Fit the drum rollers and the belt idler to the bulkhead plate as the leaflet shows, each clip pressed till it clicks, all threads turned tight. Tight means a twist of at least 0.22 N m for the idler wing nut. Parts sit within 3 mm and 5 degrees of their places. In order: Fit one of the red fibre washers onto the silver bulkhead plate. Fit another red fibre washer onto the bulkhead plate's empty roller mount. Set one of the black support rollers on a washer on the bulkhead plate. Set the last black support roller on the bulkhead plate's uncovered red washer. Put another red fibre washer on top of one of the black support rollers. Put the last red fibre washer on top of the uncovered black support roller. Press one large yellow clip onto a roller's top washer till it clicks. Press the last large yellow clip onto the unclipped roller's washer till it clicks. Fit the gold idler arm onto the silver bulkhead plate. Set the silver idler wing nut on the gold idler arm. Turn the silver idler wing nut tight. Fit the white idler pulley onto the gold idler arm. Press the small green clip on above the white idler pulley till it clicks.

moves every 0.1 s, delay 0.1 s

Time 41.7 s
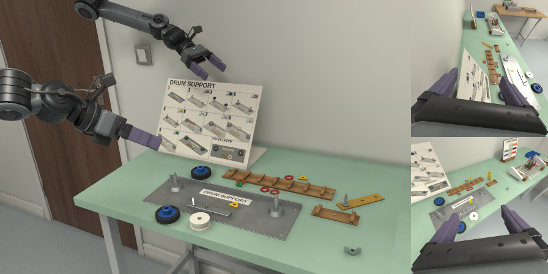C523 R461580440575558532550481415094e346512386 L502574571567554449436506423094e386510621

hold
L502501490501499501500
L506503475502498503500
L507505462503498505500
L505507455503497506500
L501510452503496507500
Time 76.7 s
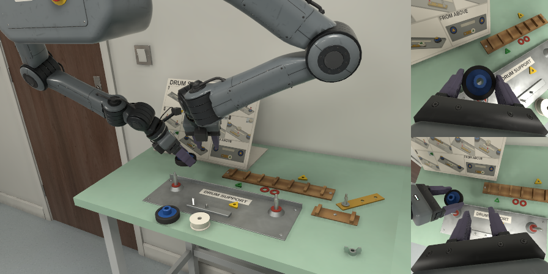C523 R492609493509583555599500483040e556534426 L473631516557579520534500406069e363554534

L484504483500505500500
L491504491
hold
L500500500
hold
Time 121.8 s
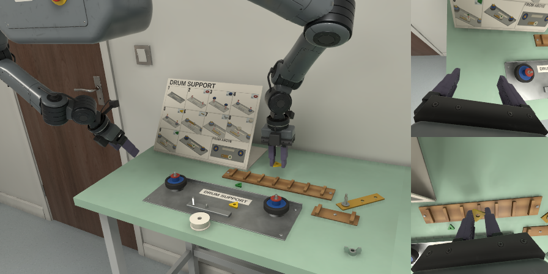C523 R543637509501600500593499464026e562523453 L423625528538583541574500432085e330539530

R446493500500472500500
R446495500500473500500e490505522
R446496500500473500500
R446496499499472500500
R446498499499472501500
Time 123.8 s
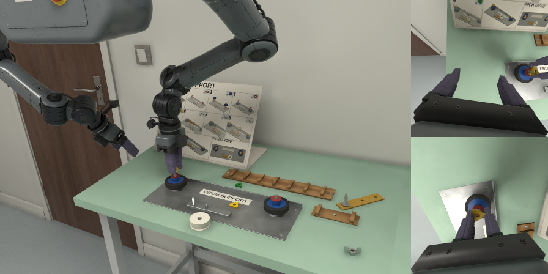C523 R464637508500600500550500587026e529536489 L423625528538583541574500432085e330539530

R500508500
R500507500
R500507500
R500510500
R500512500
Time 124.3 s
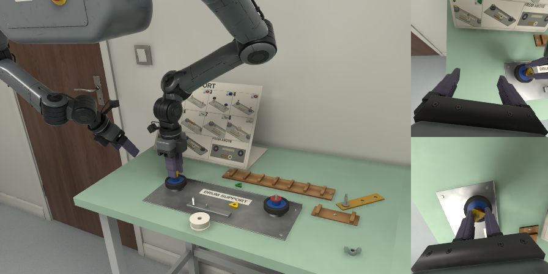C523 R464640508500600500550500587026e528537488 L423625528538583541574500432085e330539530

R500514500
R501514500
hold
R501513500
R501512500
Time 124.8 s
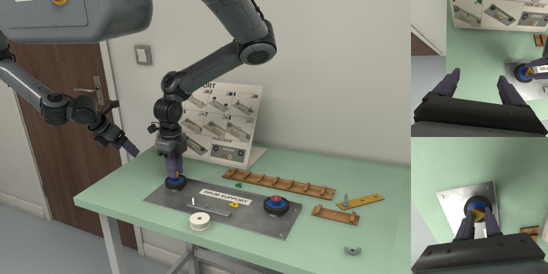C523 R463640508499600500550501587026e528537488 L423625528538583541574500432085e330539530

R501508500
R501503500
R501502500
hold
hold
hold
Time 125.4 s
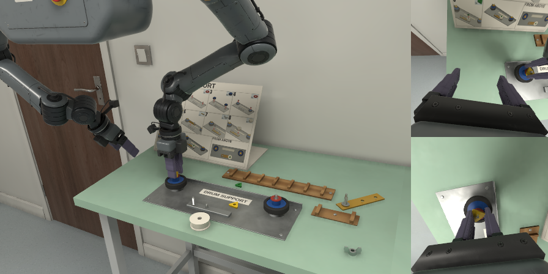C523 R463640508500600500550500587026e528537488 L423625528538583541574500432085e330540530

R501501500
R501500500
R501499500
R501498500
hold
hold
R500498500500500500512
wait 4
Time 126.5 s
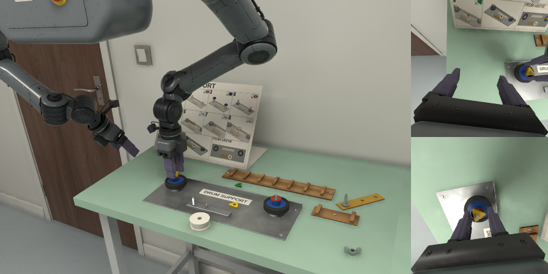C523 R464640508500600501550500587038e528537488 L423625528538583541574500432085e330539530

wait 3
R509493494500501500506
R519487488500502500500
R531490480500503500500
R538497474500503500500
R542502471499503500500
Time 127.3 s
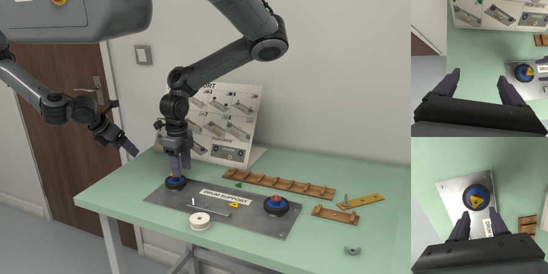C523 R471636503500600501552500585044e537534484 L423625528538583541574500432085e330539530

R543504471499504500500
R543506471500504500500
R542507471500504500500
R540508472500504500500
R538509474500504500500
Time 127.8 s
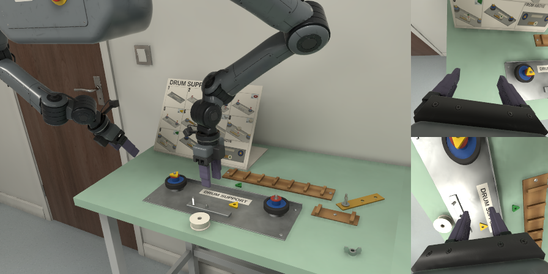C523 R495638487500600500558500581044e555527465 L423625528538583541574500432085e330539530

R531508478500503500500
R523507484
R512504492500501500500
hold
hold
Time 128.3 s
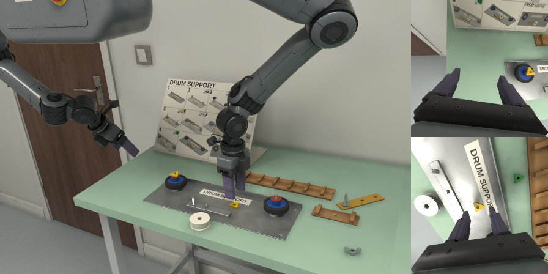C523 R509642477500600500562500579044e563522451 L423625528538583541574500432085e330539530

hold
R499512501
R498524502
R498524501
R499517501
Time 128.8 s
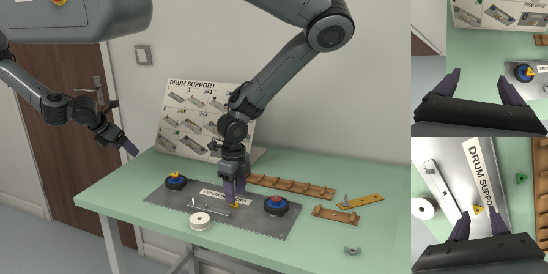C523 R509647477500600500562500578044e561525453 L423625528538583541574500432085e330539530

R500509500
R500503500
hold
hold
hold
R500500500500500500471
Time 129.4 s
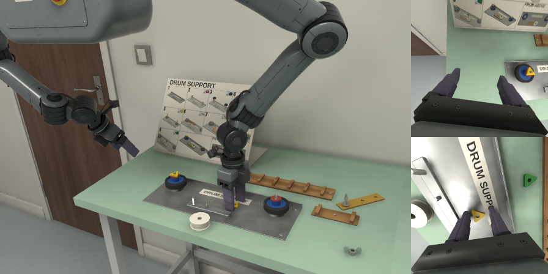C523 R509652478500600500562500578044e559528454 L423625528538583541574500432085e330539530

hold
hold
hold
hold
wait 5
R502487499500499500500
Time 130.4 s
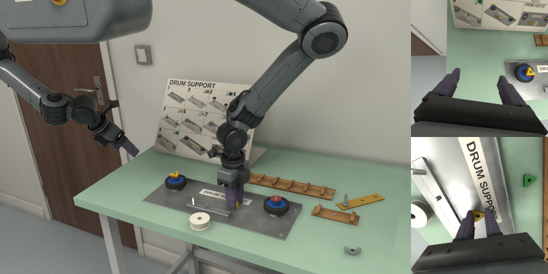C523 R509652478500600500562500578026e559528454 L423625528538583541574500432085e330539530

R505474498500498500500e512481495
R515467495500496500500
R523467491500495500500
R531473486500495500500
R537480485500495500500
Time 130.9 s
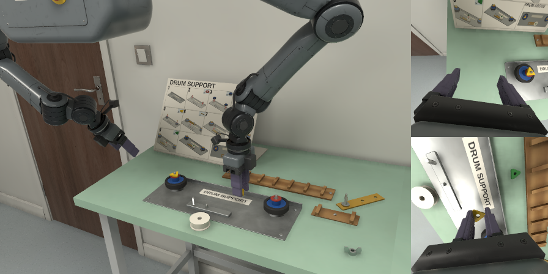C523 R513641476500600500559500581026e566518448 L423625528538583541574500432085e330539530

R539489485499495500500
R537497486499496500500
R530502489500497500500
R522504491500497500500
R512503495
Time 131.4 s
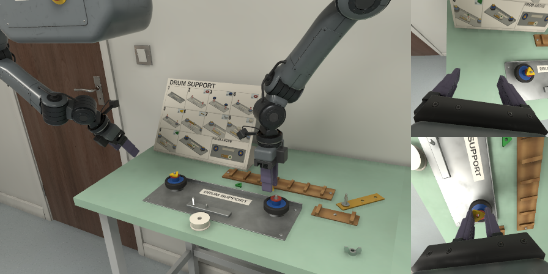C523 R534633468500600500551500586026e571506433 L423625528538583541574500432085e330539530

hold
hold
hold
R500506500
R500512500
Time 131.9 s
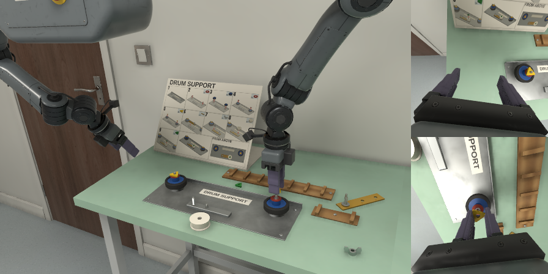C523 R537634467500600500550500587026e571506432 L423625528538583541574500432085e330539530

R500513500
R500511500
R500508500
R500506500
R500508500
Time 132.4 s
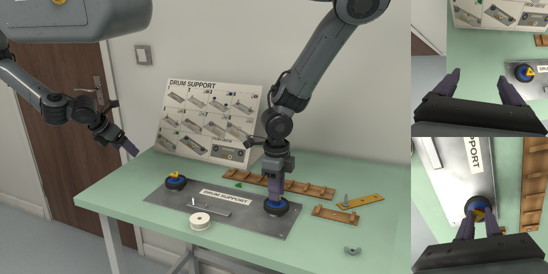C523 R537640466500600500550500587026e570509434 L423625528538583541574500432085e330539530

R500510500
R500513500
R500515500
hold
hold
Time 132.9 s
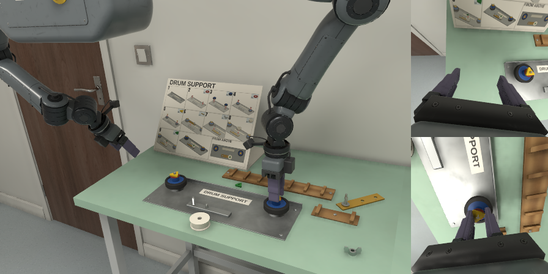C523 R537640466499600499550501587026e570510435 L423625528538583541574500432085e330539530

hold
hold
R500508500
R500504500
R500503500
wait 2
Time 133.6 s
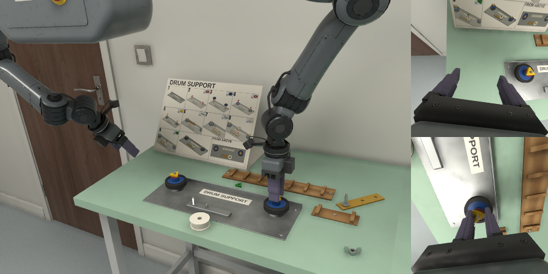C523 R537640466500600500550501587026e570510434 L423625528538583541574500432085e330539530

hold
R500501500
hold
R500499500
hold
R500498500
hold
hold
R500498500500500500512
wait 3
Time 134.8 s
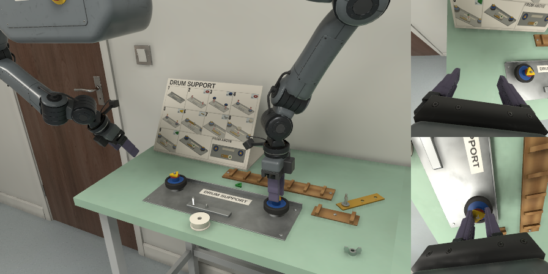C523 R537640466500600500550500587026e570509434 L423625528538583541574500432085e330539530

hold
hold
hold
hold
R501489500
R503479500500503501500
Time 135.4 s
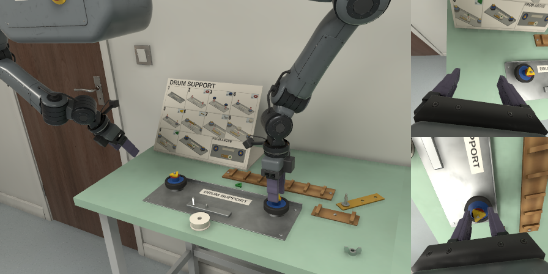C523 R537640466500600500550500587038e570509434 L423625528538583541574500432085e330539530

R511485501501513502503
R519496502502522503500e502491488
R523501503503527504500e501493488
R524501504504529504500e500494486
R525501503504529503500
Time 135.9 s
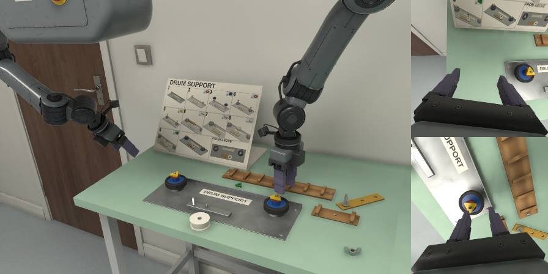C523 R544634467496600503573501569041e571503427 L423625528538583541574500432085e330539530

R525501503504529503500
R525502503505528503500
R526502503505528502500
R526502503505529501500
R526502504506529500500
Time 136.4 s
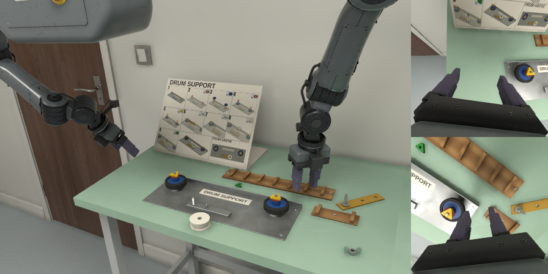C523 R558635469495599514598502520041e571502420 L423625528538583541574500432085e330539530

R526503503506529500500
R526503503505529500500
R527503503505529499500
R527503503505528498500
R527504502505528497500
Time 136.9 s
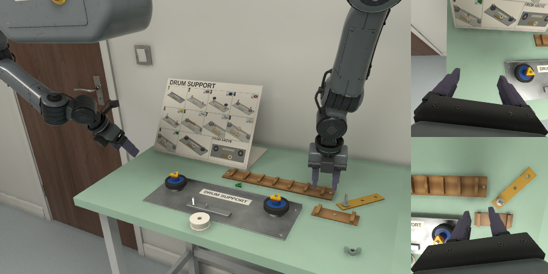C523 R573636471506597524594503465041e570502417 L423625528538583541574500432085e330539530

R527504502505529497500
R527505501504529497500e500506507
R527505501504529496500e500507509
R526505501504528496500e500509511
R524506500503526496500e499510510
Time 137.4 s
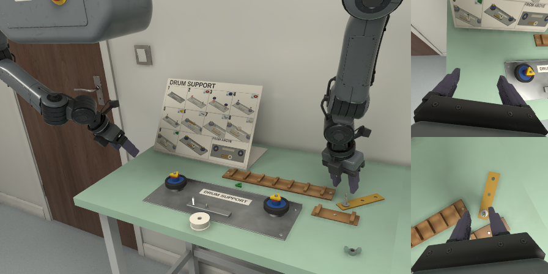C523 R588639472525594524562503421041e570506419 L423625528538583541574500432085e330539530

R521506500502522496500
R514505499501517497500
R508503500500509498500
R502501500500503500500
hold
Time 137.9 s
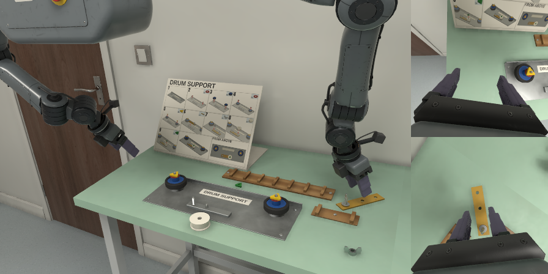C523 R597642472538591516530504405041e569510424 L423625528538583541574500432085e330539530

hold
R500500500500499500509
hold
hold
hold
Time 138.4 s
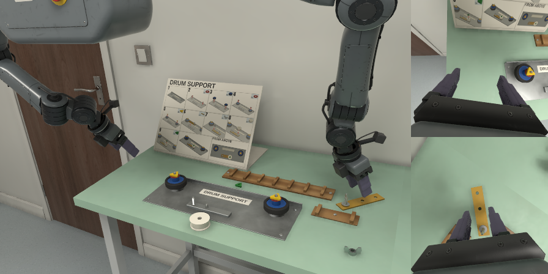C523 R598642472538591516530504405041e569510424 L423625528538583541574500432085e330539530

hold
hold
R500501500
R501508501499501499500
R501516502497501499500
R500519503
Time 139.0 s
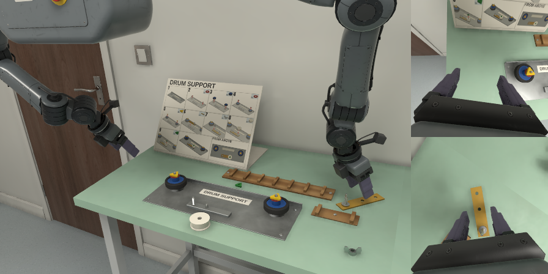C523 R598642471538591516530504405050e569512425 L423625528538583541574500432085e330539530

R501517501498501499500
R501513499
R500509501
R500505500
hold
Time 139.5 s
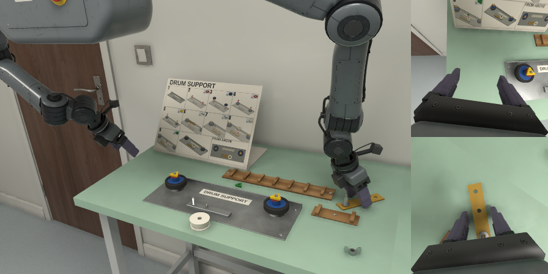C523 R598651472539591512528500404050e566519431 L423625528538583541574500432085e330539530

hold
R500501499500500500470
hold
hold
hold
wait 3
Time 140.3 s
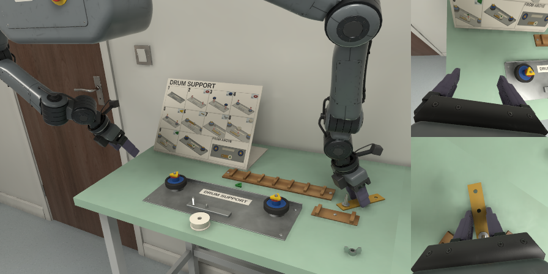C523 R598651472539591512528500404031e566519431 L423625528538583541574500432085e330539530

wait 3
R493489502500493500500
R485477502500486500500
R475472501500479500500
R463475502500473500500
R454481503500470500500
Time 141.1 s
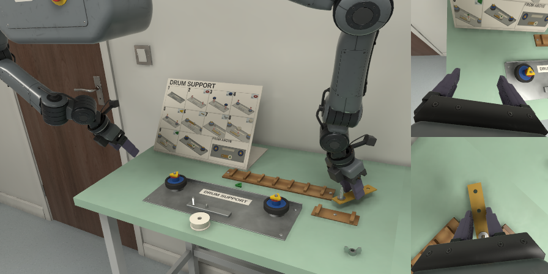C523 R592643473536591519546500411031e569511424 L423625528538583541574500432085e330539530

R452486503500470500500
R451489502501470500500
R449491502501469501500
R448493501500469501500e500496497
R449494501500469500500e501497502
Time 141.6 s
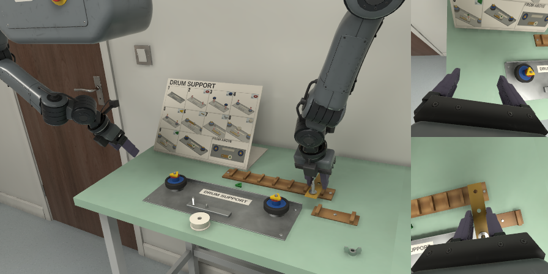C523 R565636474520591536587500451031e569505416 L423625528538583541574500432085e330539530

R448496502500469500500e500502502
R447498500500470500500
R448498499500470500500
R449499499500469500500
R448500499500469500500
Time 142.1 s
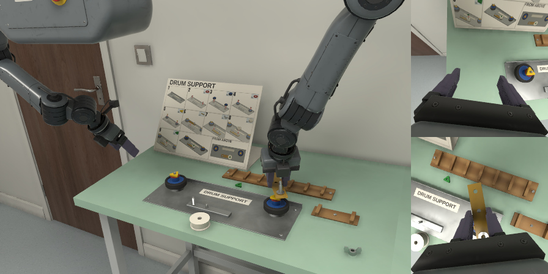C523 R536634474497591541600500508031e569506417 L423625528538583541574500432085e330539530

R447502499500469501500
R448503498500470501500
R450504499500470500500
R452506498500471500500
R456508498500473500500
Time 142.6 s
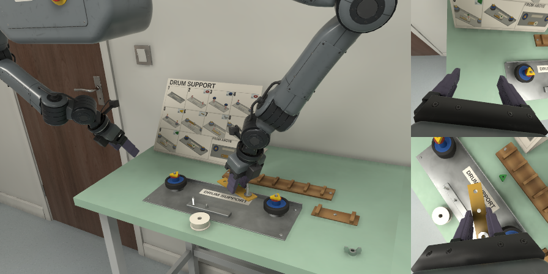C523 R507635473475591532578500562031e568513426 L423625528538583541574500432085e330539530

R464509497500477500500
R472509498500483500500
R485505499500491500500
hold
hold
